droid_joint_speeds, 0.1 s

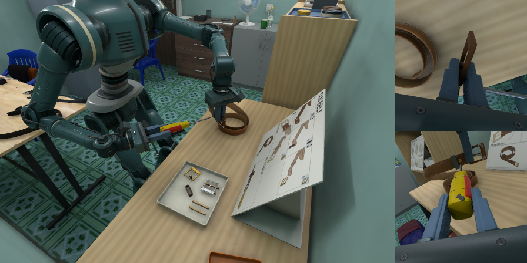R joints -38 17 11 121 -66 48 -91, 322 -175 116, 67 74 -1, 73 -67 -10, 28. L joints 78 4 -88 71 -101 88 25, 486 -34 121, -1 2 -100, -68 -73 -1, 8. Torso joints 434. Base. Camera 650 -655 568, -30 72 -63, 92 38 -1

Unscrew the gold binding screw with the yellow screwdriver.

[-0.06, 0.35, -0.24, 0.06, 0.28, -0.42, 1.78, 0.99, 0.00, 0.00, 0.00, -0.01, 0.00, 0.00, 0.00, 1.00, 0.000, 0.000, 0.000, 0.00]
